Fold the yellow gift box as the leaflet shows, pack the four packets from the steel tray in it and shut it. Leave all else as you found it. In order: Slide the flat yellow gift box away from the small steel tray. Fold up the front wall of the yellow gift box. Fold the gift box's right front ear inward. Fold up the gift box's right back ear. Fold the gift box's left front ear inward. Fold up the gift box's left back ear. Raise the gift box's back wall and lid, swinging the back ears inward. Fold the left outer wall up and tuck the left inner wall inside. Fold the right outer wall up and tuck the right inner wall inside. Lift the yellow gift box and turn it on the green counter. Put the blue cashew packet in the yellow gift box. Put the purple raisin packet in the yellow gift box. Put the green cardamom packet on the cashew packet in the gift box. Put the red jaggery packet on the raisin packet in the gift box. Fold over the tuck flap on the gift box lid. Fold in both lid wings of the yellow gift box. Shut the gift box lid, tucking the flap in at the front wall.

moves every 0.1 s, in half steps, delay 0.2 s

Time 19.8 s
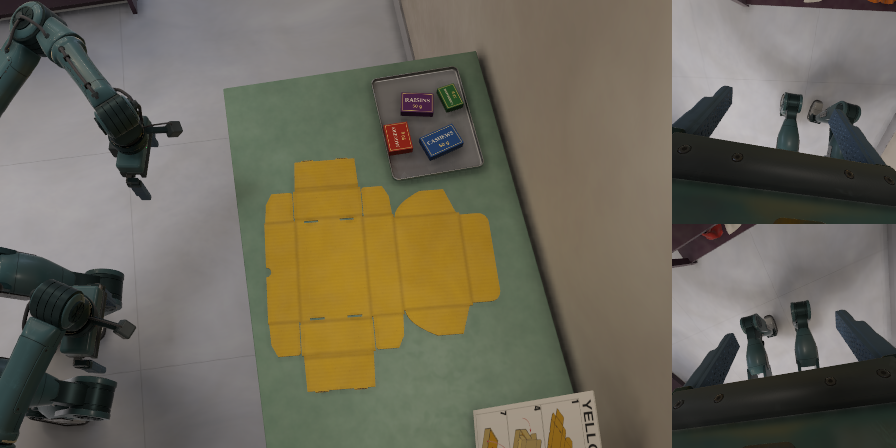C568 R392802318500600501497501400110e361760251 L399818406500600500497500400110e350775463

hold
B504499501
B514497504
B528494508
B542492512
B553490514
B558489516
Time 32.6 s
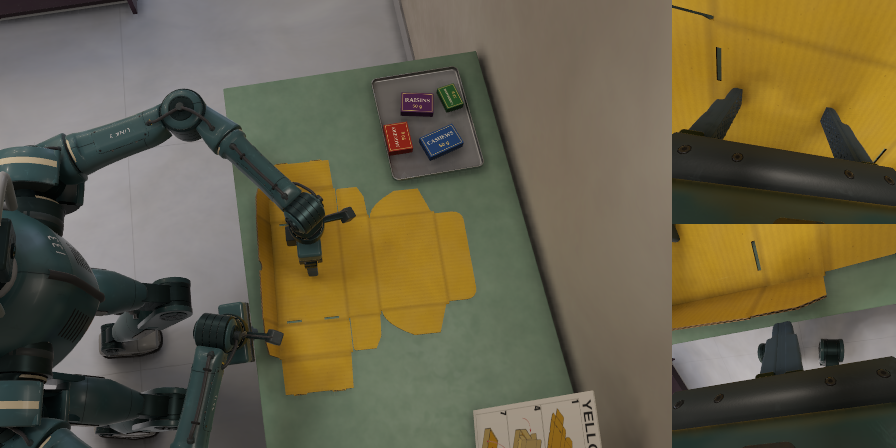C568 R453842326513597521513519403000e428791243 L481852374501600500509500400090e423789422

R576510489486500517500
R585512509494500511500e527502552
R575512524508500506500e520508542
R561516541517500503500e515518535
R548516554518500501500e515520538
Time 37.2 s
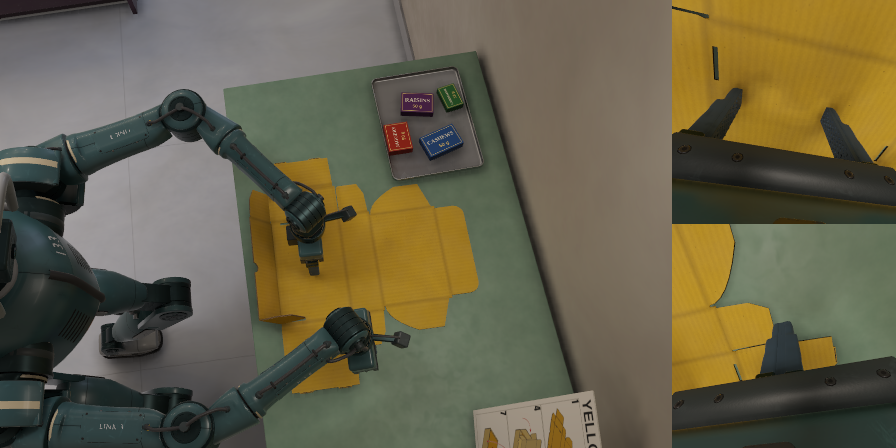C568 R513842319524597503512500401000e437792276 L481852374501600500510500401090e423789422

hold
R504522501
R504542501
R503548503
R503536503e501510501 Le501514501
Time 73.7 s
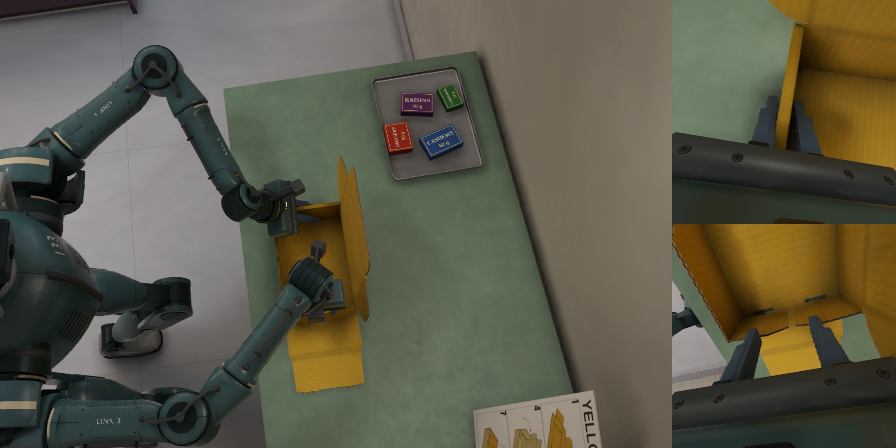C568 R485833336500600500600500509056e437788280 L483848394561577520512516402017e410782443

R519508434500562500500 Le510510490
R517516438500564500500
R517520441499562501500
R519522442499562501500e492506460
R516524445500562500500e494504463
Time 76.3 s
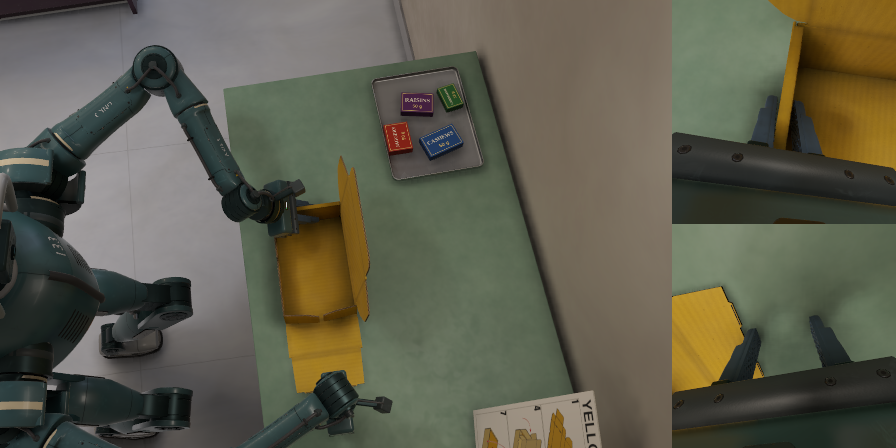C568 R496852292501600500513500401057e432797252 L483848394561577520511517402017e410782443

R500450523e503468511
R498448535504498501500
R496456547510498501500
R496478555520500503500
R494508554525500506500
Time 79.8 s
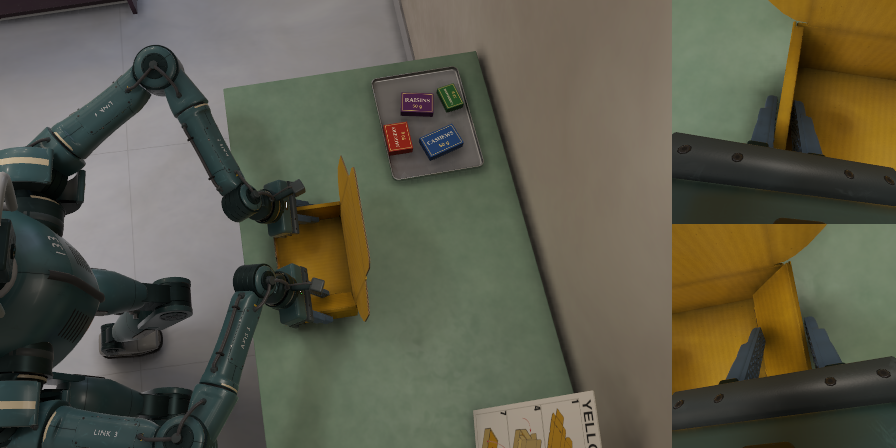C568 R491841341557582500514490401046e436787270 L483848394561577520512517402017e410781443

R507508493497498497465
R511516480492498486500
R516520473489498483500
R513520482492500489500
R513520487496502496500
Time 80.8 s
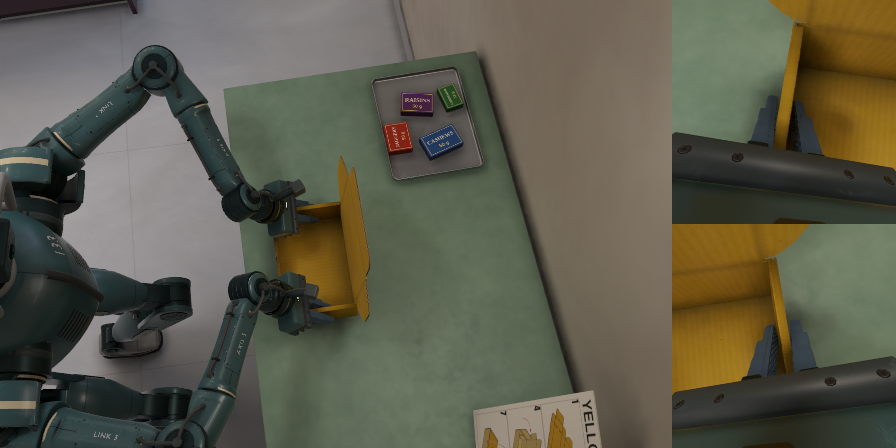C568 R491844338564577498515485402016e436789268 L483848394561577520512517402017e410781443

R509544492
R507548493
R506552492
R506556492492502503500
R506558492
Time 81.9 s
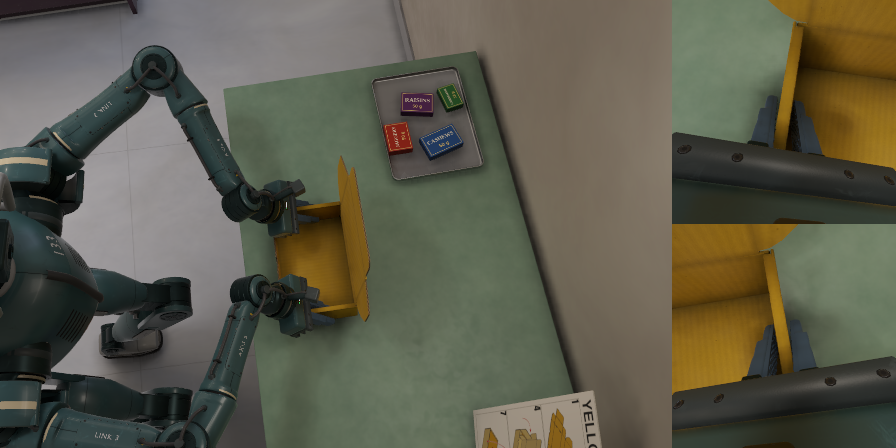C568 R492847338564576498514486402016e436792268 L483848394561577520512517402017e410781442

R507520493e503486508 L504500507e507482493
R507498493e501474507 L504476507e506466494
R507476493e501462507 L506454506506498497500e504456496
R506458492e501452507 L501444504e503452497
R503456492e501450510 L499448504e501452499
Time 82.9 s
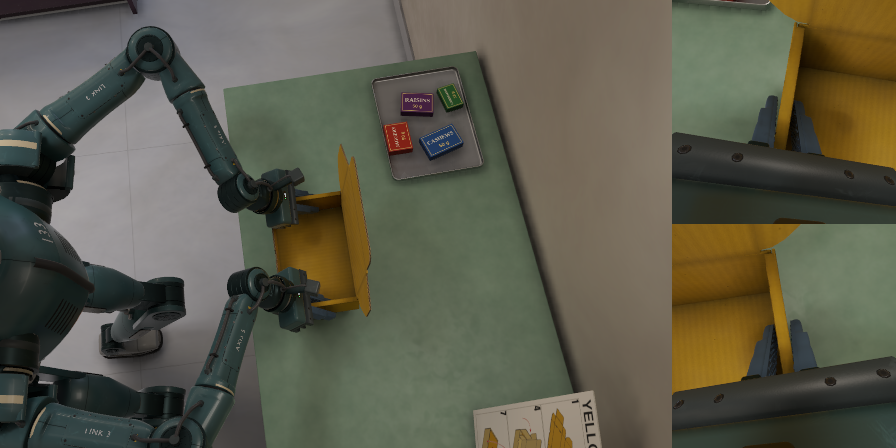C568 R493834338565576500515487402016e436775268 L483833394561576522512518402016e411765442

hold
hold
hold
B500501499
B501505497
B502510492
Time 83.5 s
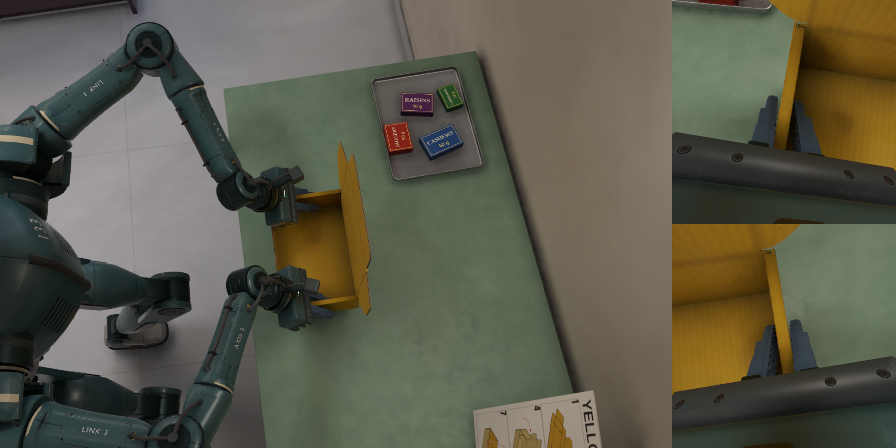C568 R493833338564576500515487402016e436773268 L483832394561576522512518402016e411763442

B503514488
B504519484
B504523480
B505527477
B506530474
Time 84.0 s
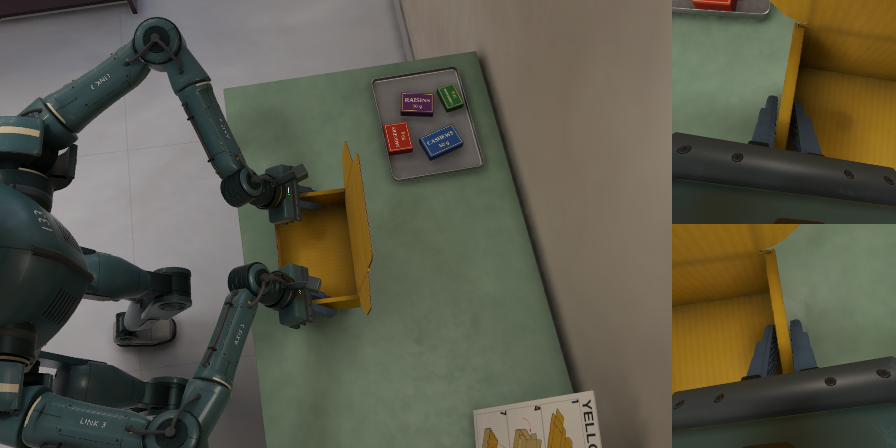C568 R493833338564576498512487402016e435773271 L486832395562576520509518402016e415763445

B507532472
B507534470
B508536468
B508538467
B508538467
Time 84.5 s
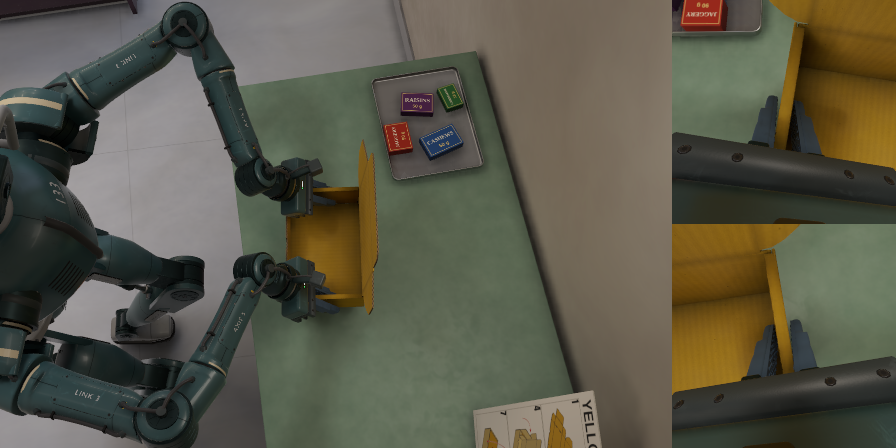C568 R495833340564576491502487401016e430773278 L493832397563576513499518402016e428763454

B508538467
B508537467
B508536468
B507534470
B507532473
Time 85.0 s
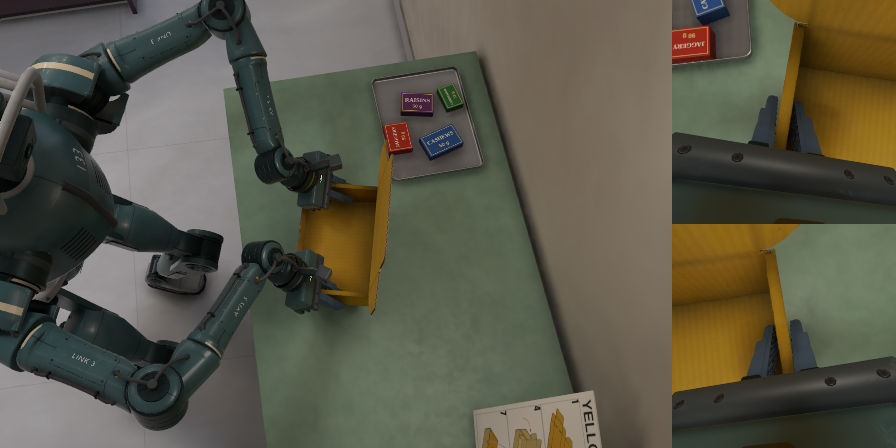C568 R498833342562576483490487401016e426773288 L503832399565576506487518402016e445763463

B506529475
B505525478
B504521481
B503517485
B503513489
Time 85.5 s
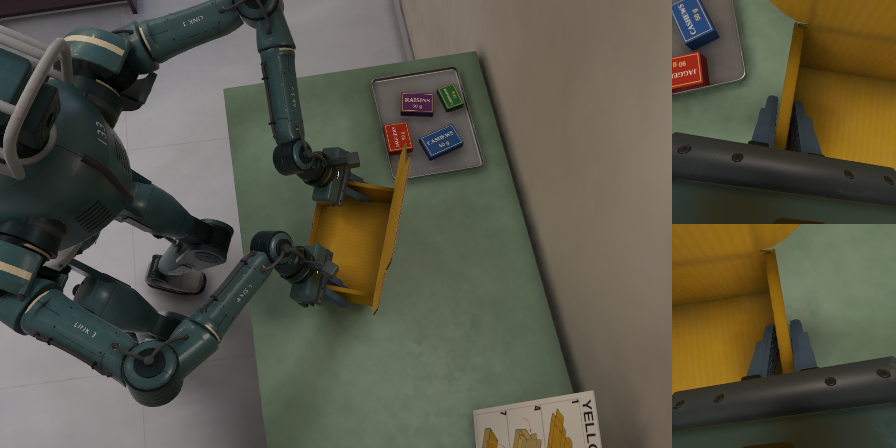C568 R500833343560577477480487403016e423773297 L511832399565576499478518404016e460763469

B502509493
hold
hold
hold
hold
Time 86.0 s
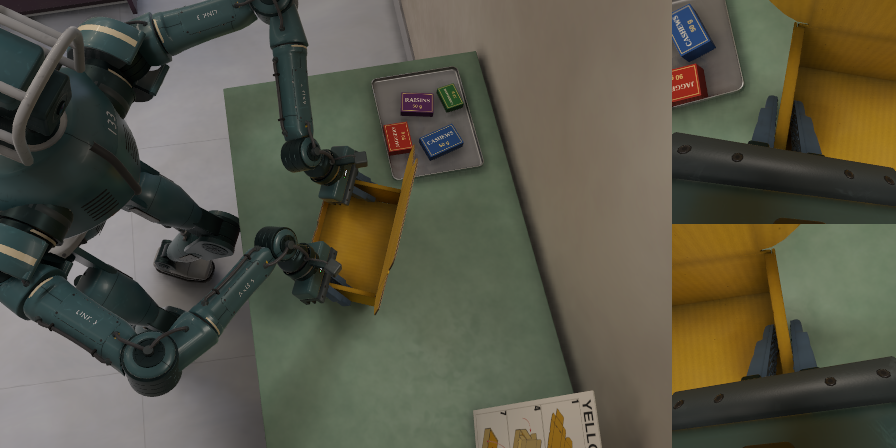C568 R501833343559577475477487404016e423773300 L514832399565576497474518405016e465763471

hold
R469514474500504500506 L475518472500504500506
R437530447500508500500 L452538443499508501500
R424540435497508500500 L441550429500510500500e516522439
R431540442496508501500e462510453 L448550439503508500500
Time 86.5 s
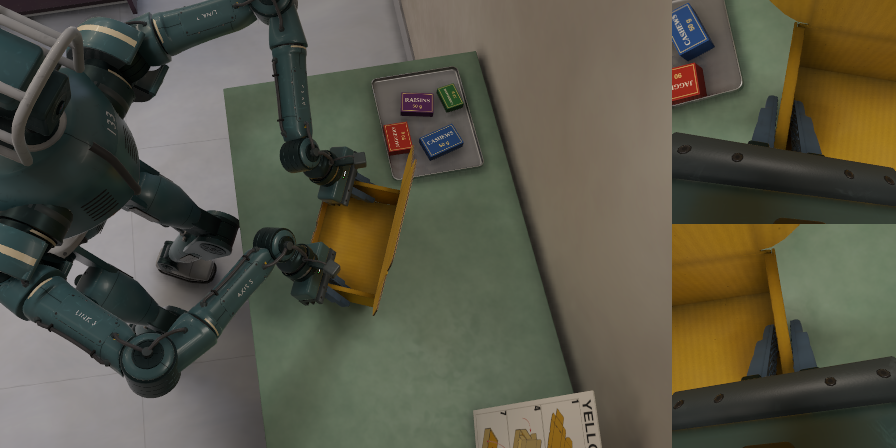C568 R499834342559577475476488404016e421774298 L512833398564576495473517405016e466764469

R455546463e477514474 L466554463503506500500e509508460
R480546483497502500500 L486550486e506530472
R496532496 L497534497e504528487
R499510499 Le501516496
hold
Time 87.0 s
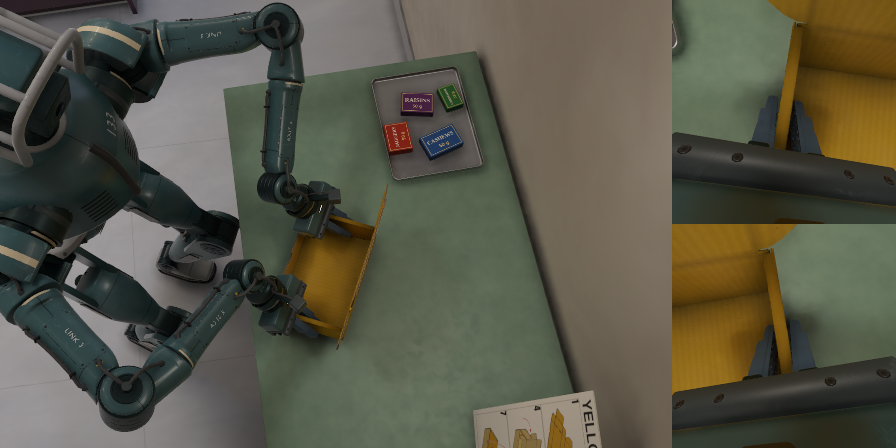C568 R485846330558577472471487405015e413778287 L501847384564576490467515407016e469770457

hold
R500504500496500499530 L500506503503498497529
R500502500
L501504501
R500492500 L500494500
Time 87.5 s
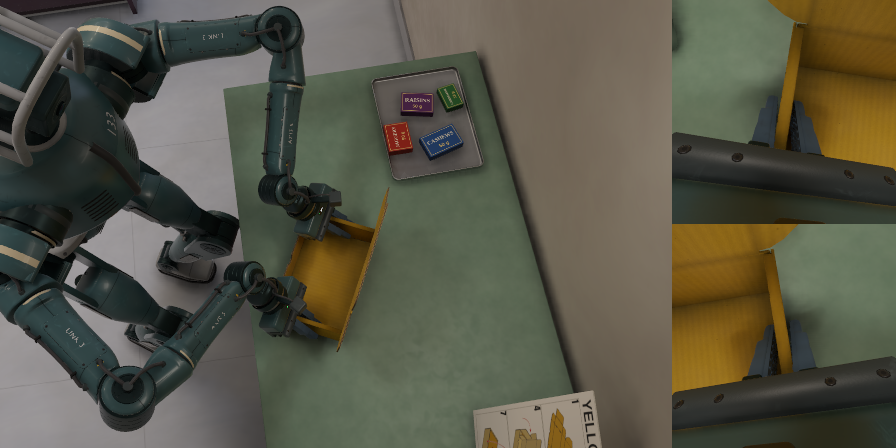C568 R485847329557577472471487405017e413779287 L501847384563577490467515407016e469772458

R500446500500498500500 L500454500
R499398496499494501500 L501410501499500499500e493448521
R492390480493474510500 L508396514497500500500e487436535
R483416466489456520500 L520416534497496503500
R482446456486446525500 L539460565496490504500
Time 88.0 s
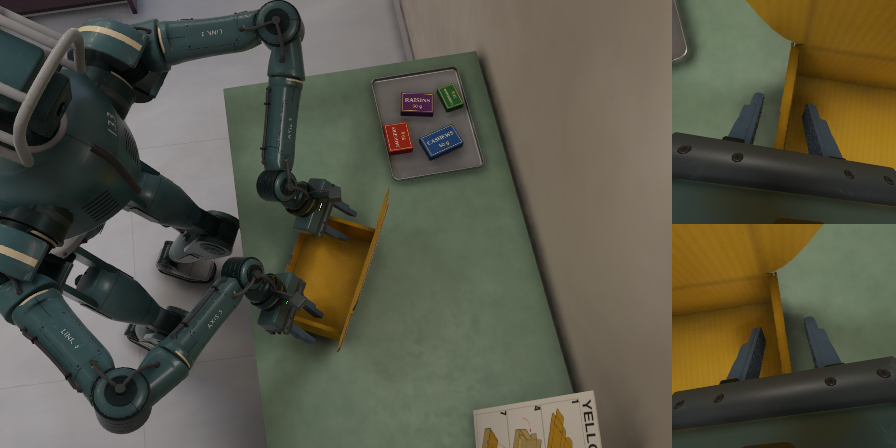C568 R484836329557577472473486405045e411773286 L501838385563577491467516407045e468767459

R480466458486444525500 L556498591496482504500
R479478456484442527500 L566518601496478507500e483512562
R479482453484442527500 L572520601494474508500e483512554
R479484453484444527500 L575518595494470508500e486514542
R478484452483442525500 L579520596493466510500e490518530
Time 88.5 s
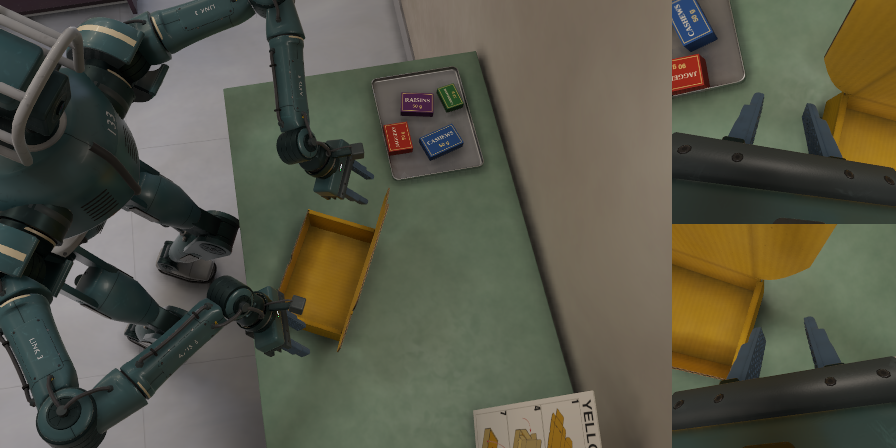C568 R479821319549586488523474406045e397762276 L513829403561579495478512403045e464763476

R478484452483442525500 L583516589493464510500e497514511
R476484450483442525500 L589514584491460511500e506512492
R476484450484442527500 L593514577490456513500
R478484452484444527500 L593514568490456513500
R482486459486452523500 L579512554491460511500
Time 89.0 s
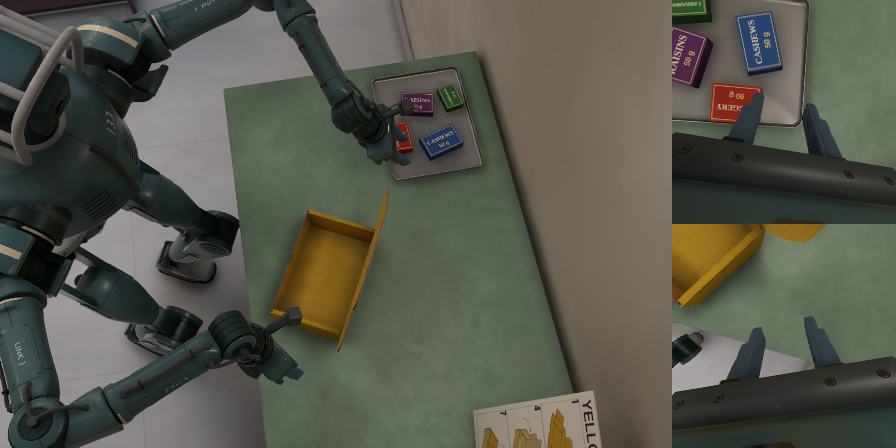C568 R473817306532595496572473436045e390760273 L534834427553585508509504400045e462766481

R486490469490464516500 L559510537494468508500
R492494483494480508500 L532506519499482504500
hold
L501498499
hold
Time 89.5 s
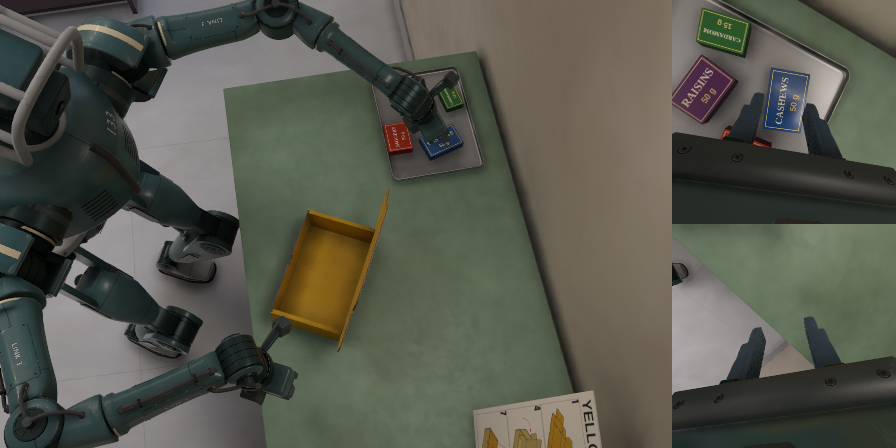C568 R469814296516599495594483469045e389759272 L552837440540590517539500408045e467772469

hold
hold
R500498500 L499498499
R497498500 L497496500
R497498500
hold
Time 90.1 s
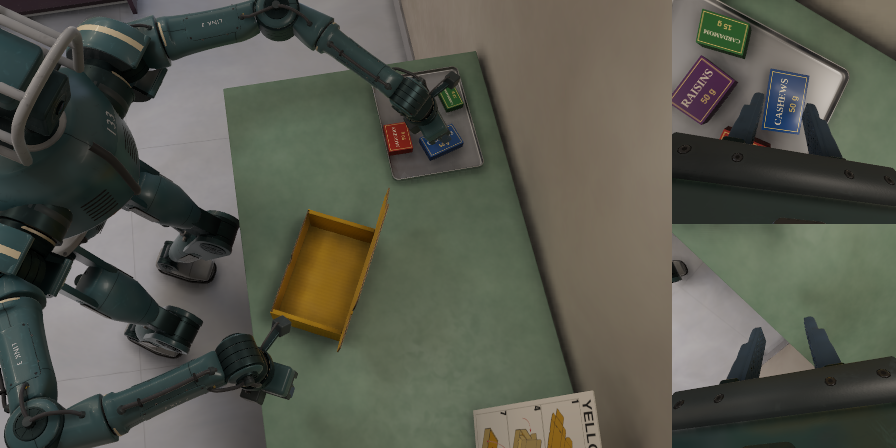C568 R469813296516599495594483469045e389759272 L552836440541590517539500408045e467772469

hold
L510508499499496501526
L517516497499490501500
L513524499
L506528500
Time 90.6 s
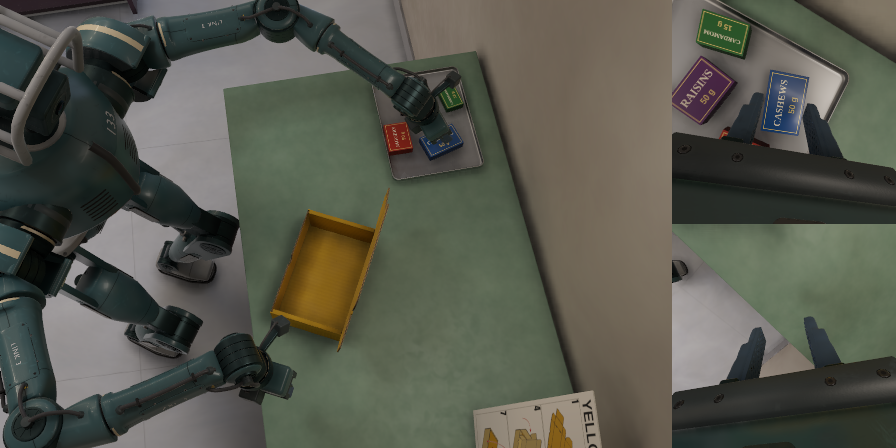C568 R468813296517598495594483469045e389759272 L554837440540590518541500409051e467773468

L501536501
L500546500
L500538500
L500524500
L500510500
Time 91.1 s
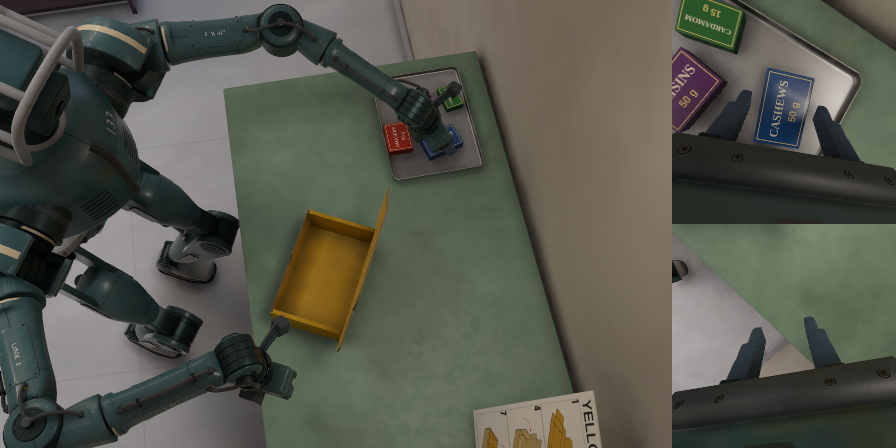C568 R468813296516599495594483469045e389759272 L555846440539590519543500410071e468778463

hold
hold
L500500500500500500480
hold
hold
hold
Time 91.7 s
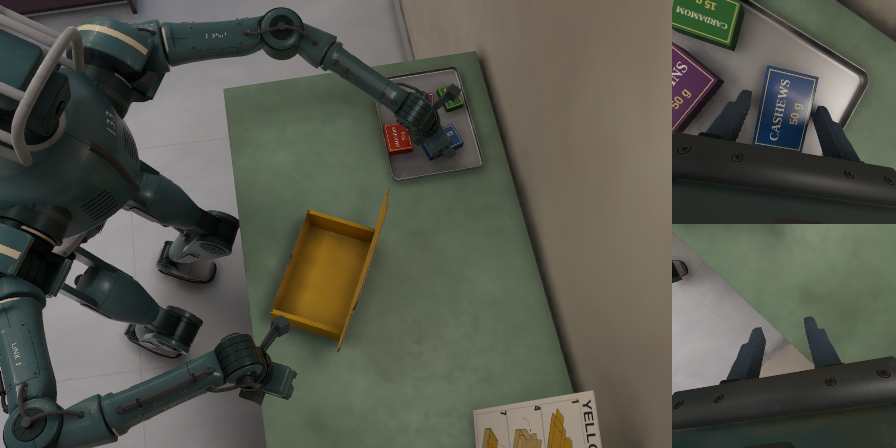C568 R468813296516599495594483469045e389759272 L555848440539590519543500410068e468780463

L500498500
L500488500
L500472500500500500495e501476504
Re499494501 L499438499
L492410494500502500500
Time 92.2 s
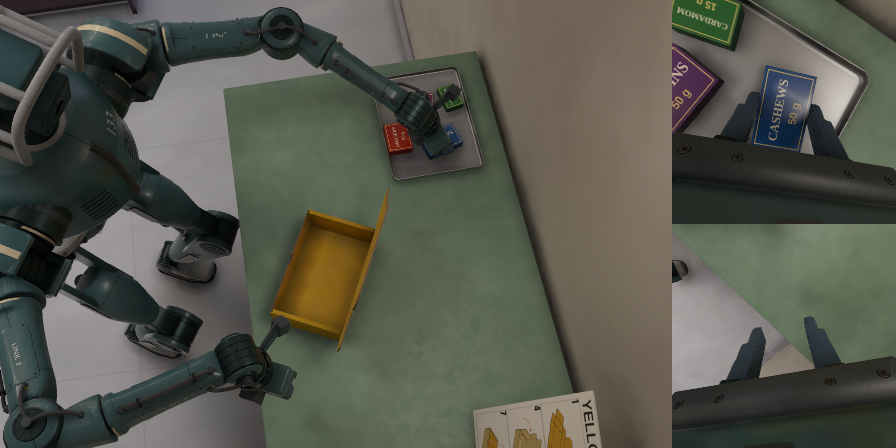C568 R468813296516599495594483469045e389759272 L555848440539590519543500410054e468780463

L459422479500512500500
L425452462500520500500
L404470449500526500500
L393478437500530500500
L384484426500532500500
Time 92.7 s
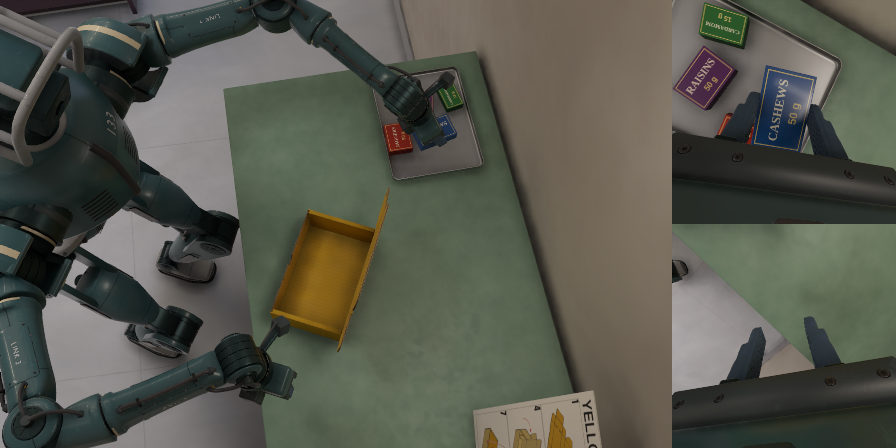C568 R468813296516599495594483469045e389758273 L547831435541590516536500407054e465767473

L383490419500532500500e487480521
L389494410500532500500e497484500
L397500402500532503500e509488475
L411502391500532503500e517490452
L424502378499532501500e523490429
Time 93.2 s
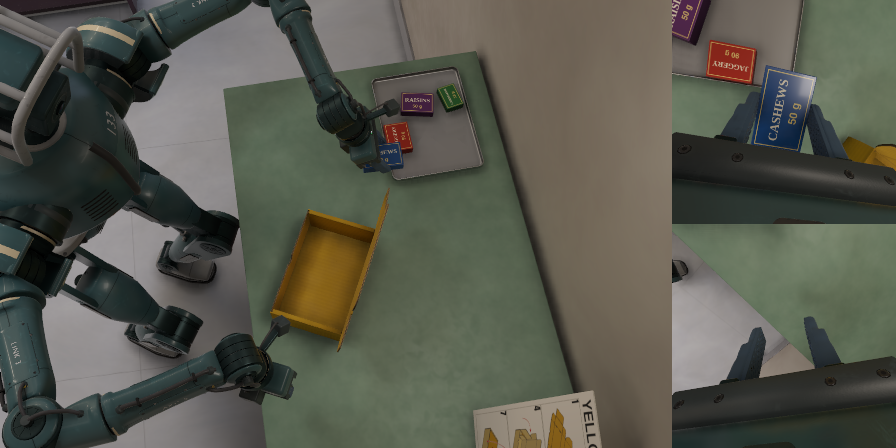C568 R468813296516599495594483469045e389758273 L517827416545589503508500400054e461762481

L441500373500530500500e524494414
L451496368500530500500e522496402
L461496378500526500500e514498410
L471500402499522501500e507500425
L480502438499514501500e503502455
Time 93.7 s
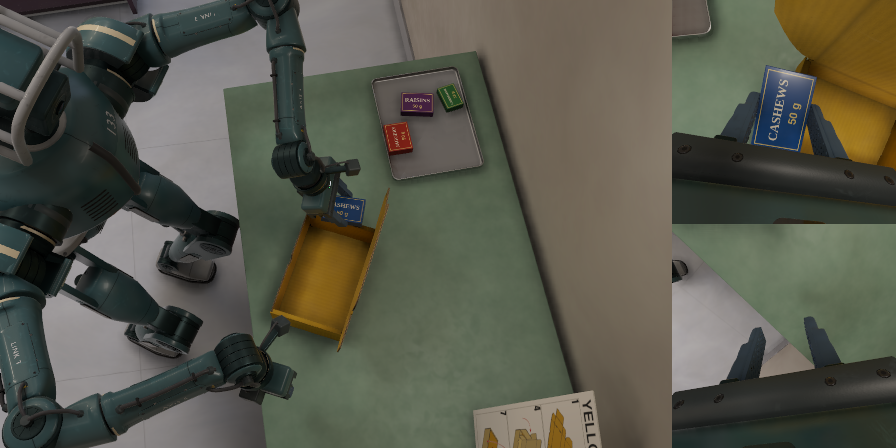C568 R468813296516599495594483469045e389758273 L498827384543590492480500402054e466760462

L492500472
L500500494499502499500
L501500501
hold
L501518501
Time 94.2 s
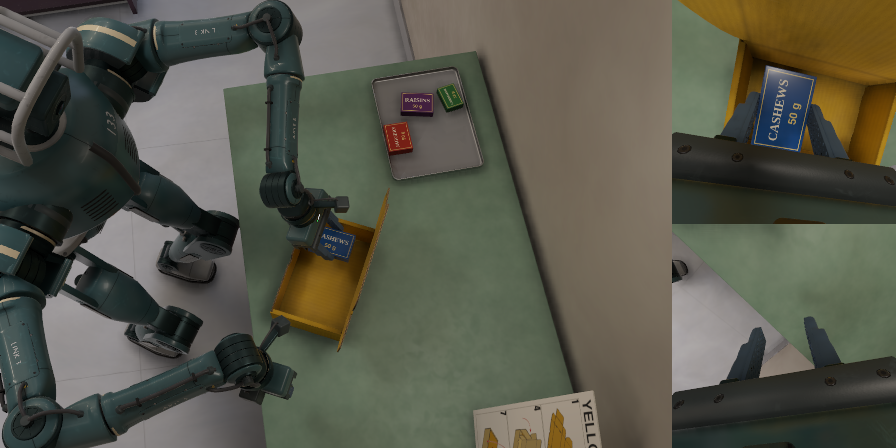C568 R468813296516599495594483469045e389758273 L494827369542590486469500405054e468760451

L506550500
L506580500
L503592500
L500580500e504538484
L500552500
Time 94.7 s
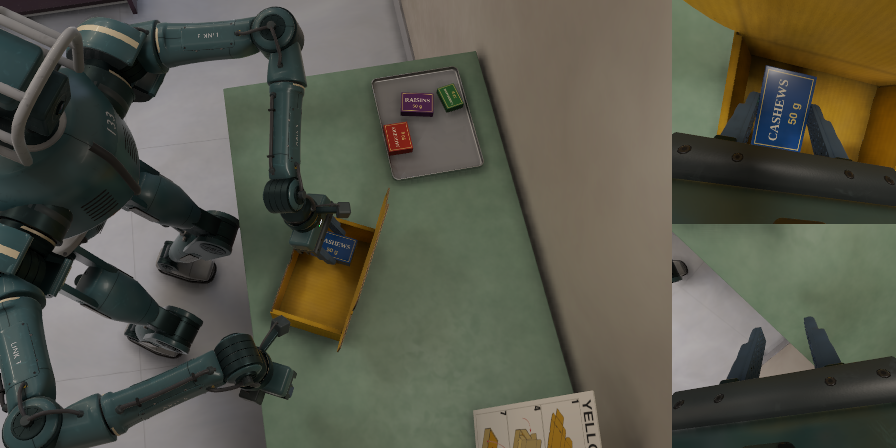C568 R468813296516599495594483469045e389758273 L494836370542590486469500405054e469765450

R500500500 L497526500
L497512500
hold
hold
L500500500
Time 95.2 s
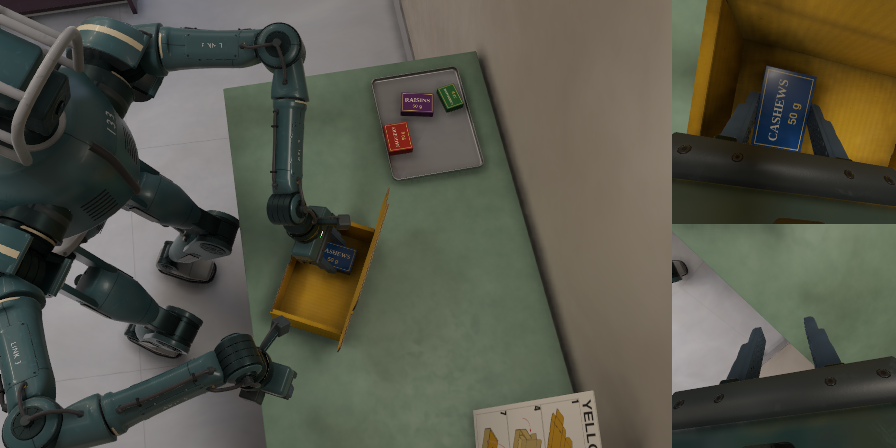C568 R468813296517598495594483469045e389758273 L494849370542590486469500405054e469772448

hold
hold
hold
L500500500500500500510
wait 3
L500480500
L500432500
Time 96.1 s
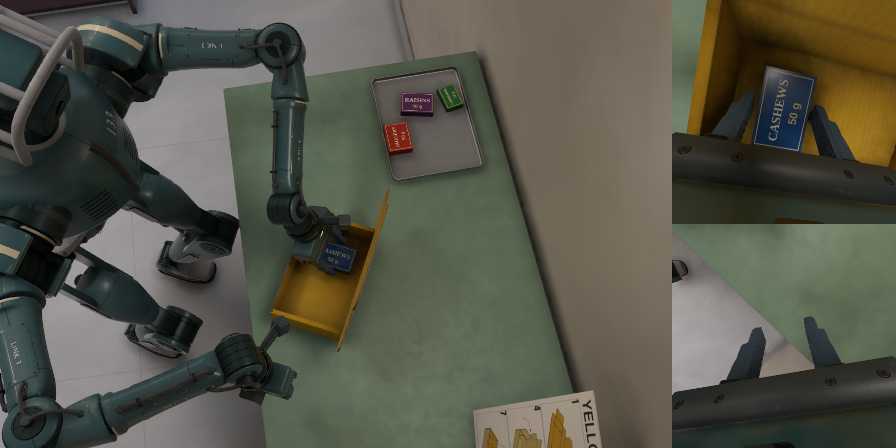C568 R468813296516599495594483469045e389758273 L494849370542590486469500405064e469772448

L501392504
L506384514501498501500e490436527
L518406535e489446540
L536448574501496504500e488474571
L551486605500494506500e487500595
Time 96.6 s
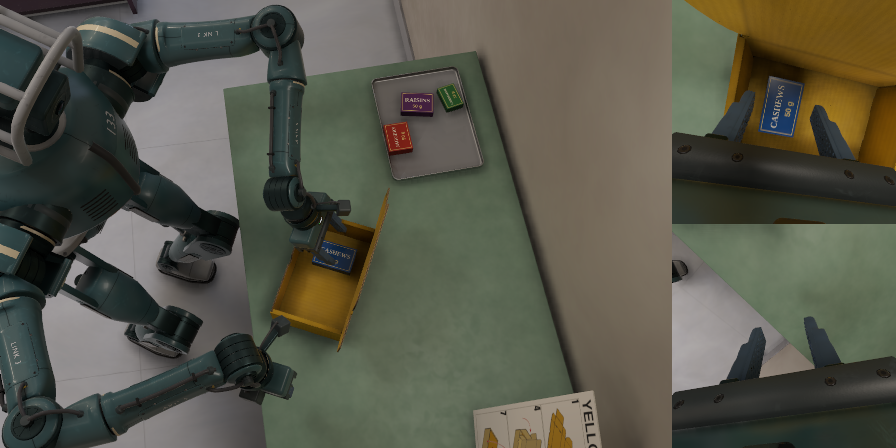C568 R468813296517598495594483469045e389758273 L495830371542590486469500405064e468762452

L555504618500494506500e483510596
L553508616501494504500e478512589
L552512615503492506500e476516581
L553514616501492507500e474520573
L553516616501492507500e474516562
